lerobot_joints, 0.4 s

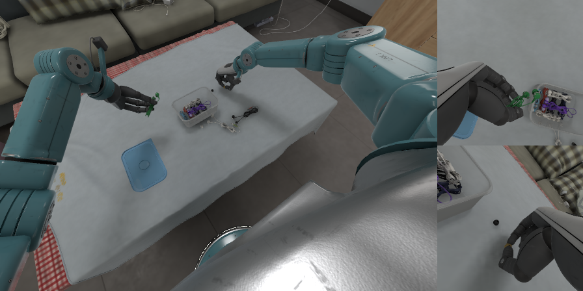R joints 92 48 -93 60 88 -26 -3, 725 -376 18, -1 0 -100, 97 26 -1, 0, tips 17 36 106, 19 56 108, 6 44 66. L joints 87 1 -48 59 53 -87 100, 690 -48 154, -25 -76 -60, -47 -45 76, 12, tips 15 -31 125, 21 -59 125, 4 -56 125. Torso joints 16. Camera 274 -35 565, 36 -25 -90, -56 -83 0
{"right_j1.pos": 92.1, "right_j2.pos": 48.4, "right_j3.pos": -92.7, "right_j4.pos": 60.4, "right_j5.pos": 88.2, "right_j6.pos": -26.5, "right_j7.pos": -3.4, "right_grip.pos": 0, "right_thumb_x.pos": 17.3, "right_thumb_y.pos": 35.5, "right_thumb_z.pos": 106.2, "right_index_x.pos": 18.5, "right_index_y.pos": 56.1, "right_index_z.pos": 108.1, "right_middle_x.pos": 6.4, "right_middle_y.pos": 44.3, "right_middle_z.pos": 65.8, "left_j1.pos": 87.1, "left_j2.pos": 0.8, "left_j3.pos": -47.7, "left_j4.pos": 58.9, "left_j5.pos": 53.4, "left_j6.pos": -86.9, "left_j7.pos": 100.0, "left_grip.pos": 13, "left_thumb_x.pos": 14.7, "left_thumb_y.pos": -30.5, "left_thumb_z.pos": 124.5, "left_index_x.pos": 21.3, "left_index_y.pos": -59.5, "left_index_z.pos": 125.2, "left_middle_x.pos": 4.1, "left_middle_y.pos": -55.8, "left_middle_z.pos": 124.7, "t1.pos": 15.6}

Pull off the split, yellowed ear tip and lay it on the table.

{"right_j1.pos": 89.3, "right_j2.pos": 46.1, "right_j3.pos": -91.2, "right_j4.pos": 56.0, "right_j5.pos": 90.6, "right_j6.pos": -24.9, "right_j7.pos": -7.6, "right_grip.pos": 0, "right_thumb_x.pos": 17.3, "right_thumb_y.pos": 37.5, "right_thumb_z.pos": 105.2, "right_index_x.pos": 18.5, "right_index_y.pos": 54.1, "right_index_z.pos": 107.1, "right_middle_x.pos": 6.4, "right_middle_y.pos": 44.3, "right_middle_z.pos": 66.2, "left_j1.pos": 87.1, "left_j2.pos": 0.8, "left_j3.pos": -47.7, "left_j4.pos": 58.9, "left_j5.pos": 53.4, "left_j6.pos": -86.9, "left_j7.pos": 99.9, "left_grip.pos": 0, "left_thumb_x.pos": 17.4, "left_thumb_y.pos": -50.1, "left_thumb_z.pos": 118.2, "left_index_x.pos": 20.4, "left_index_y.pos": -46.3, "left_index_z.pos": 120.5, "left_middle_x.pos": 4.3, "left_middle_y.pos": -51.6, "left_middle_z.pos": 122.7, "t1.pos": 15.7}
